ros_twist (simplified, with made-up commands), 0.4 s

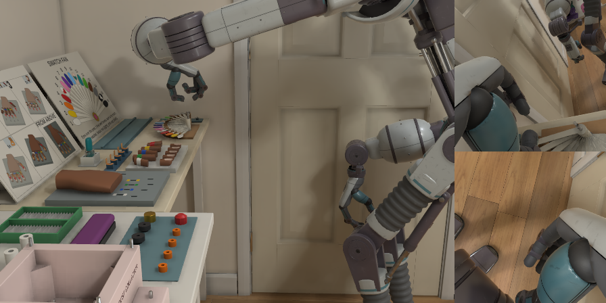R 166 -155 446, -62 -13 -77, 75 17 -63, 37, tips 21 29 153, 30 87 155, 6 87 154. L 731 130 880, -1 -8 -100, 63 78 -7, 13, tips 24 -34 133, 26 -82 136, 9 -55 92. Base. Camera -383 1488 1204, 55 -79 -28, -82 -57 -2

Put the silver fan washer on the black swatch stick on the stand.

right_twist: {linear: {x: 0.000, y: 0.000, z: 0.000}, angular: {x: 0.00, y: 0.00, z: 0.00}}
right_gripper: {position: 0.037}
right_thumb: {thumb_x: 0.000, thumb_y: 0.000, thumb_z: 0.000}
right_index: {index_x: 0.000, index_y: 0.000, index_z: 0.000}
right_middle: {middle_x: 0.000, middle_y: 0.000, middle_z: 0.000}
left_twist: {linear: {x: 0.012, y: -0.024, z: 0.001}, angular: {x: 0.03, y: 0.01, z: 0.71}}
left_gripper: {position: 0.013}
left_thumb: {thumb_x: 0.000, thumb_y: 0.000, thumb_z: 0.000}
left_index: {index_x: 0.000, index_y: 0.000, index_z: 0.000}
left_middle: {middle_x: 0.000, middle_y: 0.000, middle_z: 0.000}
cmd_vel: {linear: {x: 0.000, y: 0.000}, angular: {z: 0.000}}
